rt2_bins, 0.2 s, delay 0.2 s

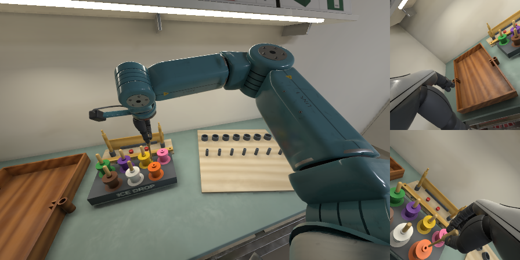R 552 -147 240, 0 0 -100, 93 -35 0, 5, tips 15 36 124, 24 56 126, 6 55 125. L 388 391 315, 0 0 -100, -100 0 0, 96, tips 15 12 123, 21 -106 124, 4 -106 125. Base. Head -38 33. Camera 171 -55 504, 66 -52 -54, -62 -79 0

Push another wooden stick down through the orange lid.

0 128 129 119 124 126 128 255 128 128 128 128 128 128 128 128 128 128 128 128 128 128 128 0 128 128 128 128 128 128 128 128 128 128 128 128 128 128
